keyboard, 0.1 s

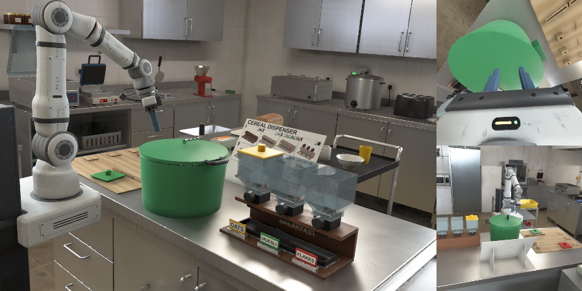R -215 358 1636, 29 96 -2, -19 7 98, 42. Base. Camera 641, 1 25 97, 100 -5 0

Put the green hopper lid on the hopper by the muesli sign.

> a17 f10 w13 e1 l1
